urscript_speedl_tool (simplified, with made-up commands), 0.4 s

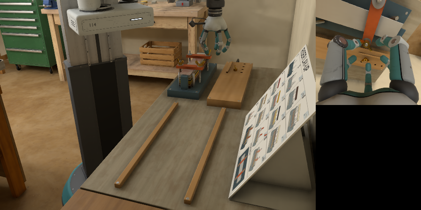R 233 394 1350, 0 100 0, 85 0 53, 68, tips 0 -40 146, 40 -13 146, 25 35 146, -25 35 146, -41 -13 146. Camera 491, -2 44 90, 100 5 0

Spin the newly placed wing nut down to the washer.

speedl(in_tool([0.068, 0.029, 0.001, 0.00, 0.00, 0.00]), a=5)
rq_move(140)
set_thumb([0.000, -0.003, 0.001])
set_index([0.000, 0.000, 0.000])
set_middle([0.000, 0.000, 0.000])
set_ring([0.000, 0.000, 0.000])
set_little([0.000, 0.000, 0.000])
